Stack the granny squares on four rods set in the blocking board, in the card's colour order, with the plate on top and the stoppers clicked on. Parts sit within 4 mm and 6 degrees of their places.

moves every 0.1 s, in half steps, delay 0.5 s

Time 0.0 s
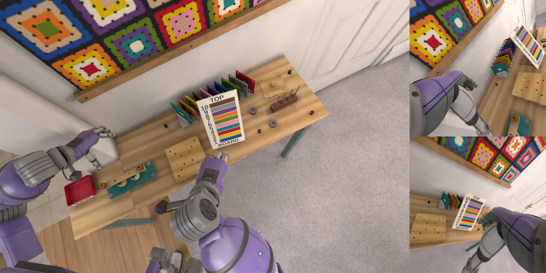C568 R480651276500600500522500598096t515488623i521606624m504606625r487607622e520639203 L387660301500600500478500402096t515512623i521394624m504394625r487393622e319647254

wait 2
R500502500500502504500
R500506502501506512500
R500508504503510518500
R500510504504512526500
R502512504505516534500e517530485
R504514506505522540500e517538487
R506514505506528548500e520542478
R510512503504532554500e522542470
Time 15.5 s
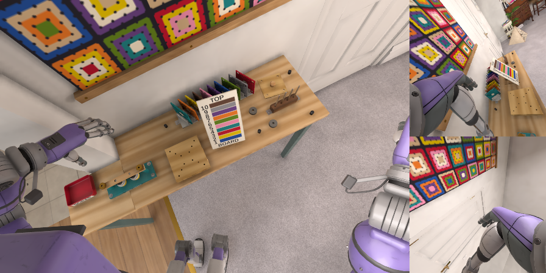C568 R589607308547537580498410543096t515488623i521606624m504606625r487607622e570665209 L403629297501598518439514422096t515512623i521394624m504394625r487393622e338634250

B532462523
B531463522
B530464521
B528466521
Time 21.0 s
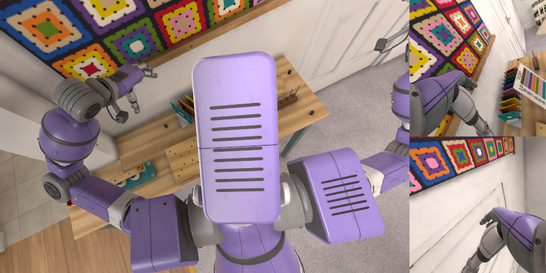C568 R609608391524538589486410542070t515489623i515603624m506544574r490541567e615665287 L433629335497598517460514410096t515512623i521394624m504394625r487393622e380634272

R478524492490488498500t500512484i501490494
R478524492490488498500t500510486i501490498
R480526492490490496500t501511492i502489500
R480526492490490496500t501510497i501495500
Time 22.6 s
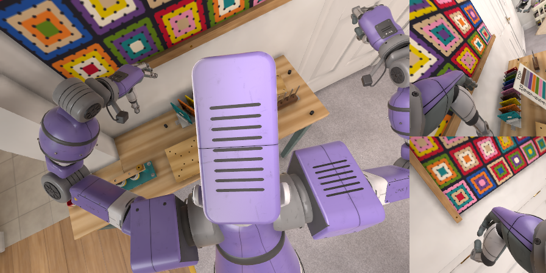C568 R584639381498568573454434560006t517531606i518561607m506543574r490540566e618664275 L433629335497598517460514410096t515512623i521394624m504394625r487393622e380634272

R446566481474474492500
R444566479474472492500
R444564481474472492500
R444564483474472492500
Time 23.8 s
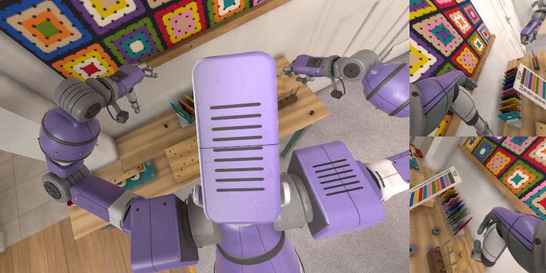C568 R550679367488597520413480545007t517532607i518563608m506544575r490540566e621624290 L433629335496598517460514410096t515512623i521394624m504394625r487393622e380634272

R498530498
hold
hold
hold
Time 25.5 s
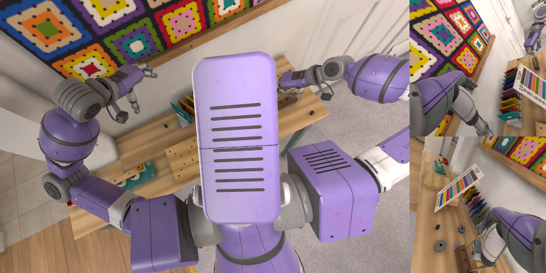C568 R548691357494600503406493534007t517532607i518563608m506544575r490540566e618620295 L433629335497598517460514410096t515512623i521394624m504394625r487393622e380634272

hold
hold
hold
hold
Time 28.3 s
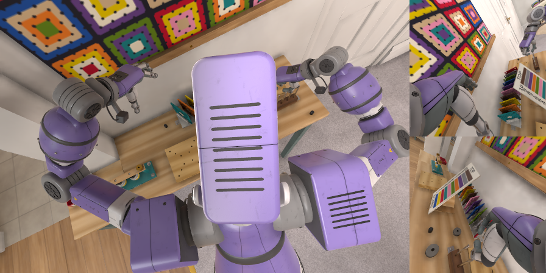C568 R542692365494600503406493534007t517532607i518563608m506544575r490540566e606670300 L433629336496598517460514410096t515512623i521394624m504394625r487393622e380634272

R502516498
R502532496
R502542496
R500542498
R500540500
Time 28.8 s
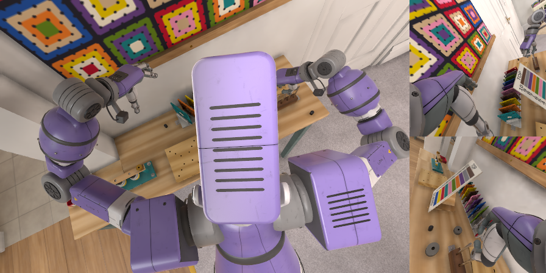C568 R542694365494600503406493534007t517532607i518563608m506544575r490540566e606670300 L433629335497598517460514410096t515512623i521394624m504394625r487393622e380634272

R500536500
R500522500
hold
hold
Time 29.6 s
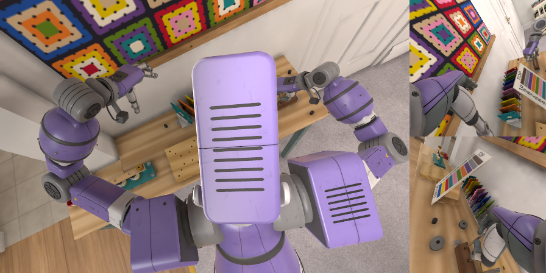C568 R542706364494600503406493534007t517532607i518563608m506544575r490540566e606674296 L433629335497598517460514410096t515512623i521394624m504394625r487393622e380634272

Ri501495500
Ri501495500
Rt500501500i501495500
Rt500499499i500498499
Rt501502497i501497497m500500498r500500498
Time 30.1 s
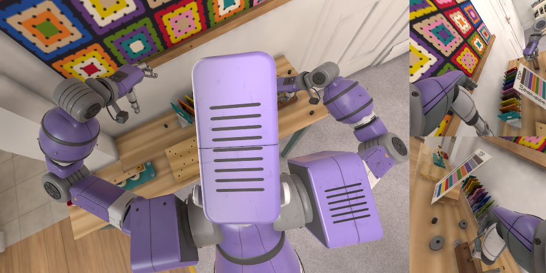C568 R542706364494600503406493534000t517536607i518558608m506544575r490540566e606674296 L433629335497598517460514410096t515512623i521394624m504394625r487393622e380634272

Rt501506496i501495496m500500497r500500497
Rt501507496i501495496m500500497
R500490500t501507497i501494497m500500497r500500497
R500472500m500500497r500500497
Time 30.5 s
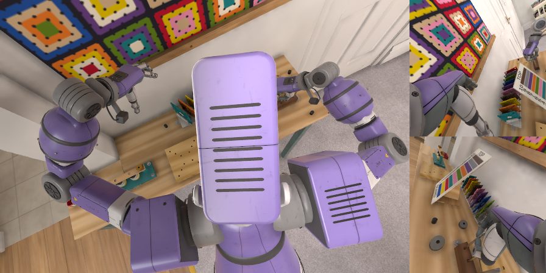C568 R542706364494600503406493534000t517536607i519554608m506544575r490540566e606674296 L433629335497598517460514410096t515512623i521394624m504394625r487393622e380634272

R500452500m500500497
R500436498t501507497i500493497m500500497r500500497
R488436488500498500500m500500497
R466450468500494500500i501493496m500500497r500501497
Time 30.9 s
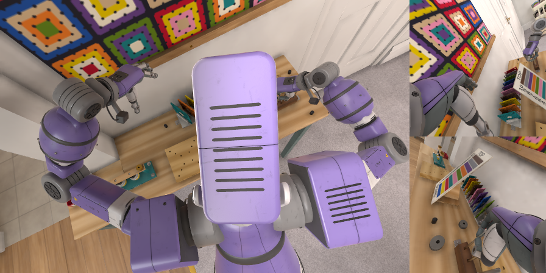C568 R542706364494600503406493534000t518537605i520553607m506544571r490540563e606674296 L433629335497598517460514410096t515512623i521394624m504394625r487393622e380634272

R445470449498492498500
R431480435496490498500m500500497
R427488431496488498500r499501499
R431492435498488500500
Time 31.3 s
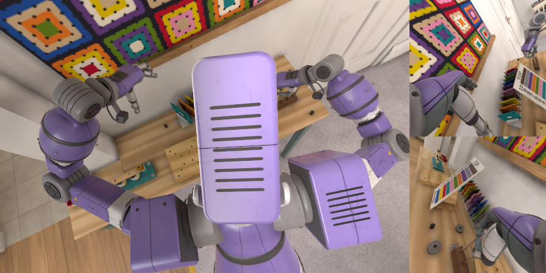C568 R541694363494600503406493534000t518537606i519553608m506544567r490540559e607670299 L433629335496598517460514410096t515512623i521394624m504394625r487393622e380634272

R445494449498492500500m500501499r500501499
R460498463498494500500
R464498468498494500500
R462498463498494500500
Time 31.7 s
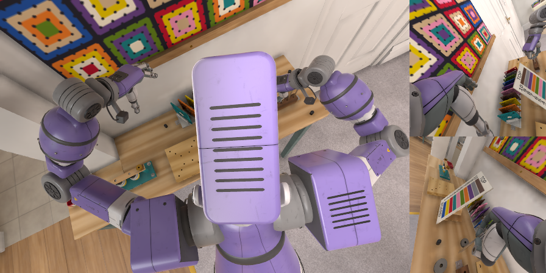C568 R528689350495600501404495527000t518537606i520553608m507544564r490542557e605671301 L433629335496598517460514410096t515512623i521394624m504394625r487393622e380634272

R460496463500494500500
R464498468500494500500
R468498474500494500500
R468500476498494500500
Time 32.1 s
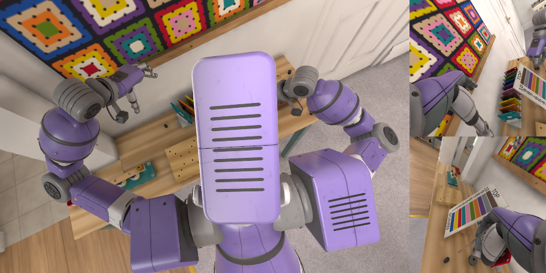C568 R517688340496600500402496521000t518537606i520553608m507545563r490543556e600674305 L433629335496598517460514410096t515512623i521394624m504394625r487393622e380634272

R454500471498492500500
R434502463500490500500e440528529
R419504457500490502500e422534531
R409506455500490502500
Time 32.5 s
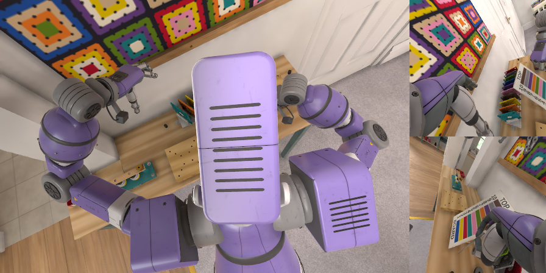C568 R510688334496600500402496518000t518537606i520553608m507545563r490543556e596676308 L433629335496598517460514410096t515512623i521394624m504394625r487393622e380634272

R405506453500488502500
R405506453502488502500
R401506451502488502500
R403506451502488502500
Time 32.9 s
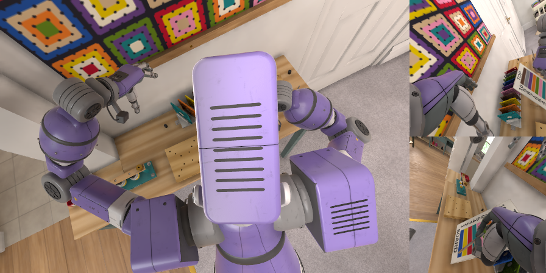C568 R497688327496600499401496511000t518537606i520553608m507545563r490543556e583682314 L433629335496598517460514410096t515512623i521394624m504394625r487393622e380634272

R403506451500488502500
R403506451500488502500
R405508451502488504500
R403510453502488504500
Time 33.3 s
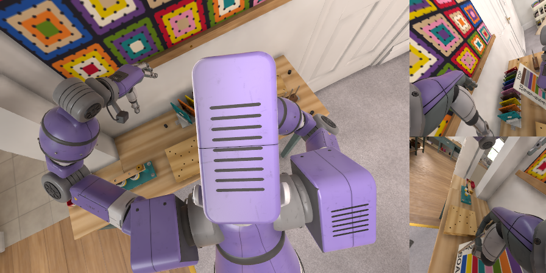C568 R476690317495600499400495502000t518537606i520553608m507545563r490543556e563686319 L433629335496598517460514410096t515512623i521394624m504394625r487393622e380634272

R407514455502490504500
R417522459500490502500
R438530469500492502500e460492493
R466536484e492494504
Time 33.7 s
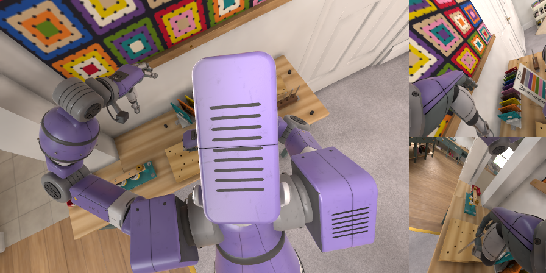C568 R456691306495600500400495493000t518537606i520553608m507545563r490543556e542687320 L433629335496598517460514410096t515512623i521394624m504394625r487393622e380634272

R488530496
R500516500
hold
hold
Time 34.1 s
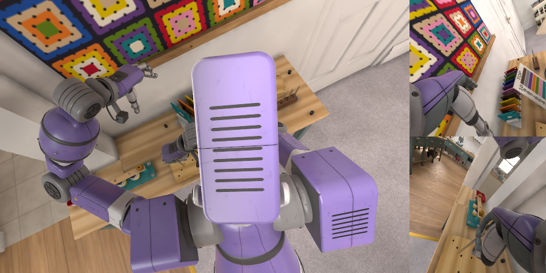C568 R438696297494600500401494486000t518537606i520553608m507545563r490543556e527686317 L433629335496598517460514410096t515512623i521394624m504394625r487393622e380634272

hold
hold
R502502500502500504500t502507497i500492495
R502502500504500506500
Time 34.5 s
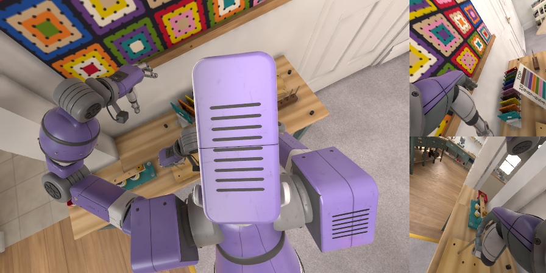C568 R436700296493600500401493486000t518537606i520553608m507545563r490543556e528686318 L433629335496598517460514410096t515512623i521394624m504394625r487393622e380634272

R502502498504500506500
R502500498504500506500
hold
R500502500502500502500
hold
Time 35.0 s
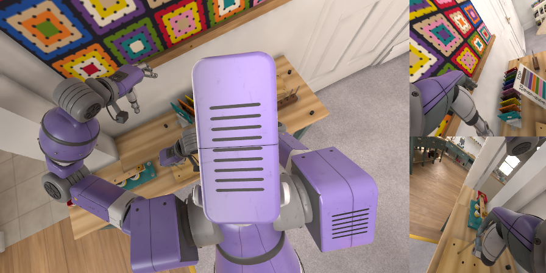C568 R437700297491600501401491486000t518537606i519553608m507545563r490543556e529687317 L433629335497598517460514410096t515512623i521394624m504394625r487393622e380634272

R500500500
hold
hold
R504500498
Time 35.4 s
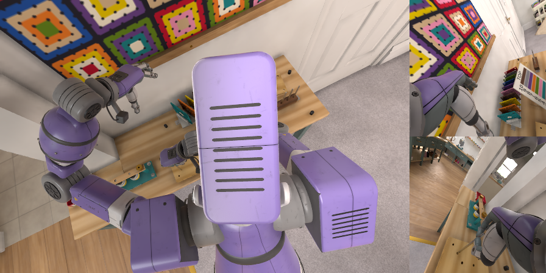C568 R437700296488599503402488485000t518537606i519553608m507545563r490543556e530688317 L433629335497598517460514410096t515512623i521394624m504394625r487393622e380634272

R506500498
R504500498
hold
hold
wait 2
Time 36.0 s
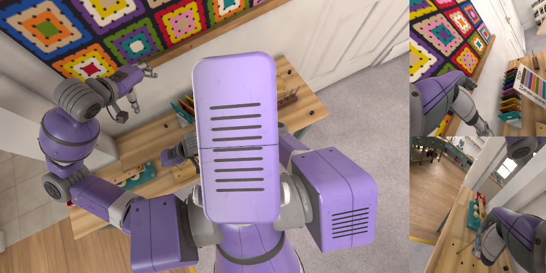C568 R437700296488599503402488485000t518537606i519553608m507545563r490543556e531688317 L433629335497598517460514410096t515512623i521394624m504394625r487393622e380634272

R502500500
hold
R502504498
R500506500
R498506500
R496504502
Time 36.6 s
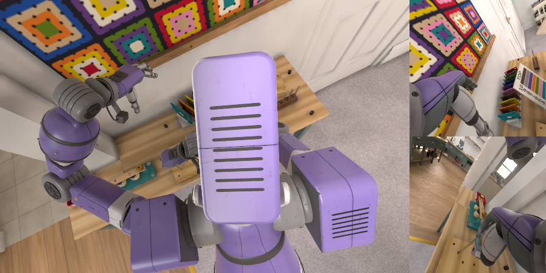C568 R438700296488599503402488485000t518537606i519553608m507545563r490543556e531688317 L433629335497598517460514410096t515512623i521394624m504394625r487393622e380634272

R498504500
R500506500
R500506500
R500506500
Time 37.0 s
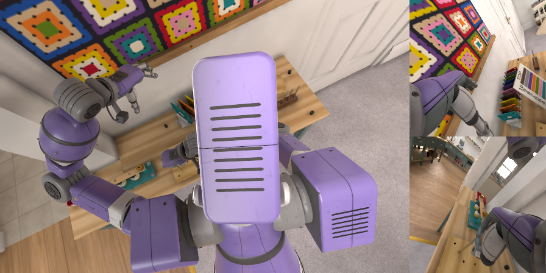C568 R438701296488599503402488485000t518537606i519553608m507545563r490543556e532689317 L433629335497598517460514410096t515512623i521394624m504394625r487393622e380634272

R500508500
R500510500
hold
hold
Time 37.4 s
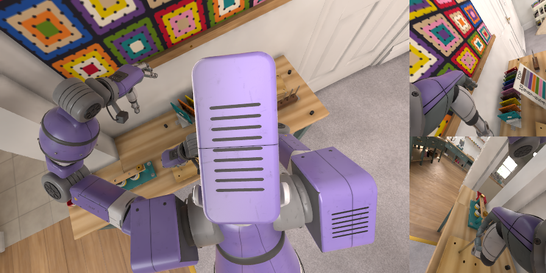C568 R437702296487599503402488485000t518537606i519553608m507545563r490543556e532689316 L433629335496598517460514410096t515512623i521394624m504394625r487393622e380634272

hold
hold
hold
R500510502t501511495i502489493
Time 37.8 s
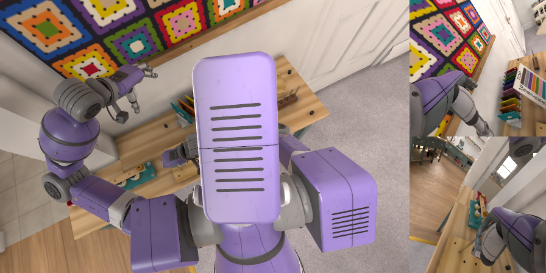C568 R437703296487599503402488485000t518537606i519553608m507545563r490543556e532689316 L433629335496598517460514410096t515512623i521394624m504394625r487393622e380634272

R498516502t501514493i503487491
R496520502t502515492i503486490
R496520502
R498520502i503486491
R498522502
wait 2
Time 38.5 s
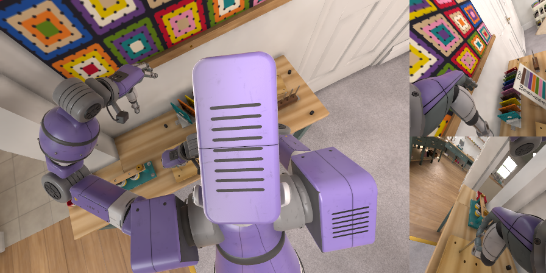C568 R437704296487599503402488485000t518537606i519553607m507545563r490543556e532690316 L433629335496598517460514410096t515512623i521394624m504394625r487393622e380634272

hold
hold
hold
R500500500
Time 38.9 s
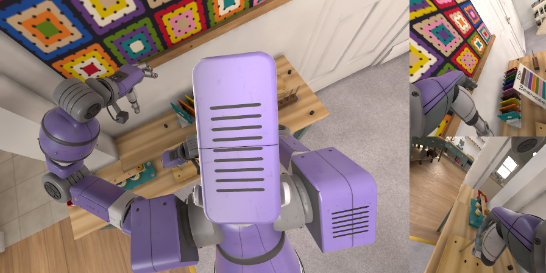C568 R436706296487599503402488485000t518537606i519553607m507545563r490543556e532690315 L433629335496598517460514410096t515512623i521394624m504394625r487393622e380634272

hold
hold
hold
R500500500
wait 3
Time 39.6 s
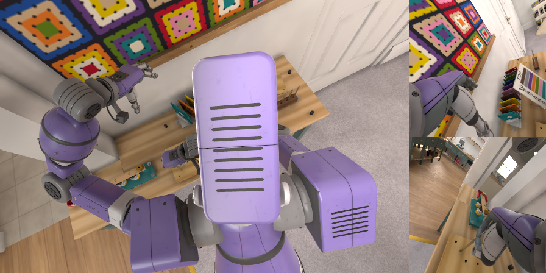C568 R436706297488599503402488485000t518537606i519553608m507545563r490543556e532690315 L433629335496598517460514410096t515512623i521394624m504394625r487393622e380634272

Rt501511494i502490493
Rt501503498i501497498
Rt500499500i500501500
Rt500498500
Rt500498500i499502500
Rt500497500i499502500
Rt500494500i499509500m500499502r500499502
Ri499508500m500499506r500499505
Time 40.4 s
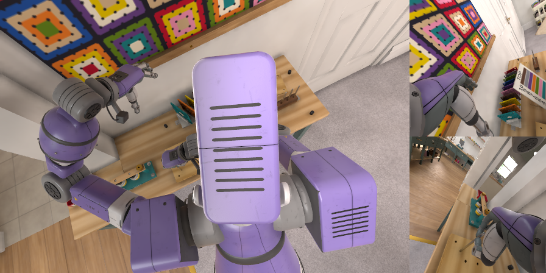C568 R436706296488599503402488485000t518535606i519554608m507545563r490543556e532690315 L433629335497598517460514410096t515512623i521394624m504394625r487393622e380634272

Rt500499501i499505500r500499505
Rm500500506r500499506
Rt500502500m500500506r500499505
Rr500499504
hold
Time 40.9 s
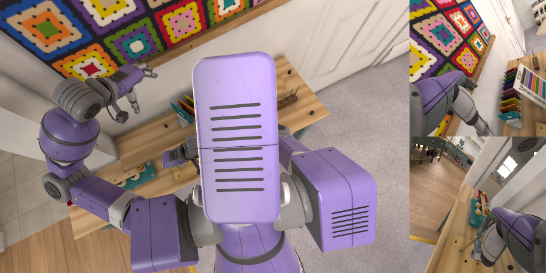C568 R436706297488599503402488485008t518530606i518561608m507544565r490542558e532690315 L433629335497598517460514410096t515512623i521394624m504394625r487393622e380634272

hold
R500486500m500500501
R500472500
R504454502
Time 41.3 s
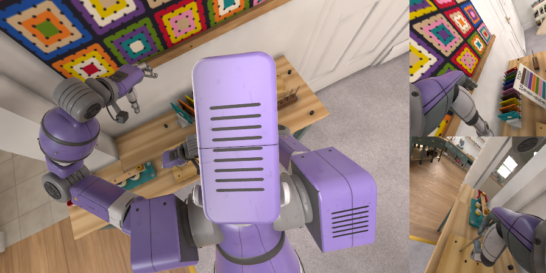C568 R436706297488599503402488485007t518531606i518563608m507544573r490540565e532690315 L433629335497598517460514410096t515512623i521394624m504394625r487393622e380634272

R512442506
R536448520498504500500
R562462535498508500500
R581476545498510498500
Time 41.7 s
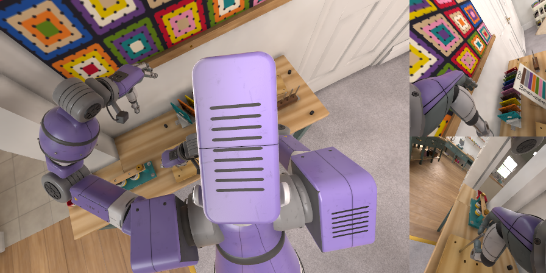C568 R436704297488599503402488485006t518532606i518563608m507544574r490540565e531689316 L433629335497598517460514410096t515512623i521394624m504394625r487393622e380634272

R593482549498510498500
R597486551500510498500
R595490551500510498500
R593490551498510498500
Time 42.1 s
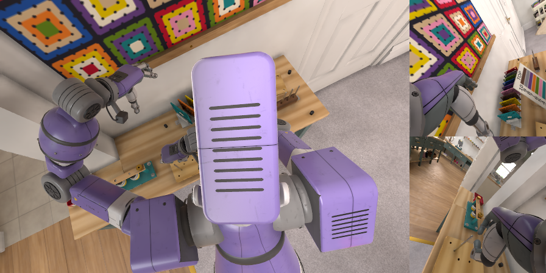C568 R445693302487599503401488489006t518532606i518563608m507544574r490540566e535686320 L433629335497598517460514410096t515512623i521394624m504394625r487393622e380634272

R593490551498510498500
R595492553498512498500
R595492551498512498500
R595490551498512500500
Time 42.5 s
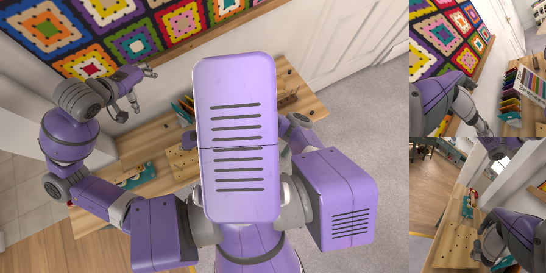C568 R463690311488599503401488496006t518532606i518563608m507544574r490540566e555685322 L433629335497598517460514410096t515512623i521394624m504394625r487393622e380635272

R595490551500510500500
R593492549500510498500
R595492553500512498500
R591494555500512498500
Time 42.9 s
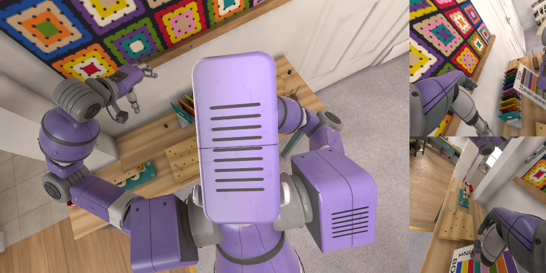C568 R484688322489599503401489504006t518532606i518563608m507544574r490540566e576680319 L433629335497598517460514410096t515512623i521394624m504394625r487393622e380635272

R589496559500512498500
R587498563498514498500
R585500567498514498500
R583502569498512498500
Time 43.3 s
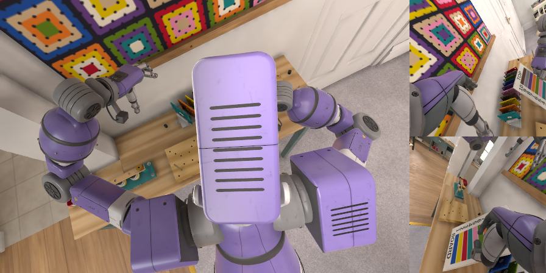C568 R504686333489599504401489512006t518532606i518563608m507544574r490540566e596672310 L433629335497598517460514410096t515512623i521394624m504394625r487393622e380635272

R583502569500512496500
R583504571500512496500
R579508567498512498500
R571518561498510498500
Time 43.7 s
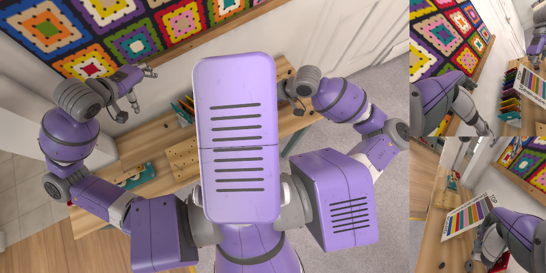C568 R523685346491599504403490522006t518532606i518563608m507544574r490540566e608664302 L433629335497598517460514410096t515512623i521394624m504394625r487393622e380635272

R553526547500508498500
R530536526500506498500
R512536508
R502524502
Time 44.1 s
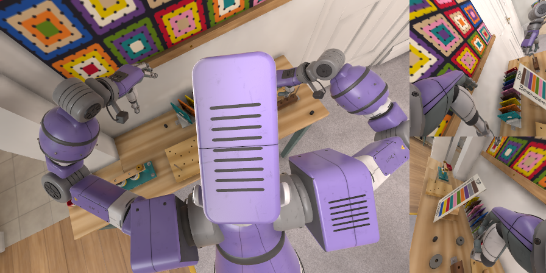C568 R540686361492600503405492530006t518532606i518563608m507544574r490540566e612660300 L433629335497598517460514410096t515512623i521394624m504394625r487393622e380634272

hold
hold
hold
hold
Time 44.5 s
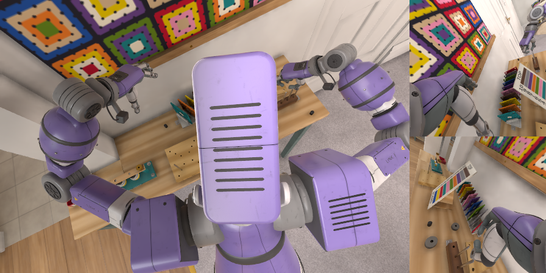C568 R548693368493600503406493534006t518532606i518563608m507544574r490540566e611661299 L433629335497598517460514410096t515512623i521394624m504394625r487393622e380634272

R502516498
R504532496
R504542496
R502542498
R500540500
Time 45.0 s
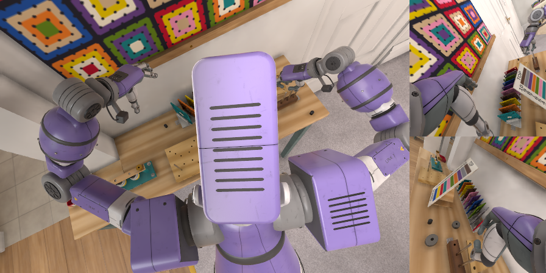C568 R548694368493600503406493534006t518532606i518563608m507544574r490540566e611662299 L433629335497598517460514410096t515512623i521394624m504394625r487393622e380634272

R500536500
R500522500
hold
hold
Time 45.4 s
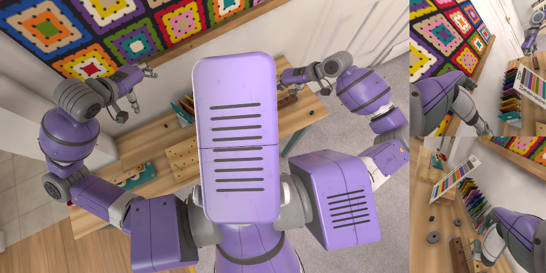C568 R549700367494600503406493534006t518532606i518563608m507544574r490540566e611664297 L433629335497598517460514410096t515512623i521394624m504394625r487393622e380634272

Rt500502500i501497500
Rt500505500i501495500
Ri501495500
Ri500495500
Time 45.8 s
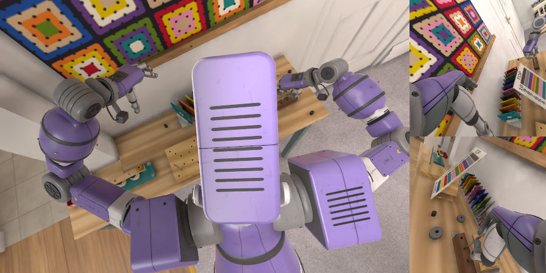C568 R549706367493600503406493534006t518532606i518563608m507544574r490540566e611665296 L433629335497598517460514410096t515512623i521394624m504394625r487393622e380634272

Ri500495500
Rt500501500i501495500
Rt500497500i500499499
Rt500501498i500498498m500500499
Rt501505496i501496496m500500497r500500497
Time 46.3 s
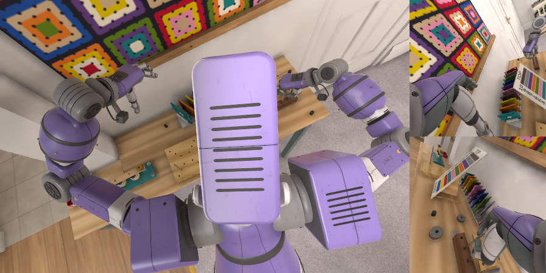C568 R549706367493600503406493534000t518536606i519558608m507544574r490540566e611665296 L433629335497598517460514410096t515512623i521394624m504394625r487393622e380634272

Rt501507496i501494496
R500498500i501495497m500500497r500500497
R500482500t501506498i501494498m500500497r500500497
R500462500m500500497
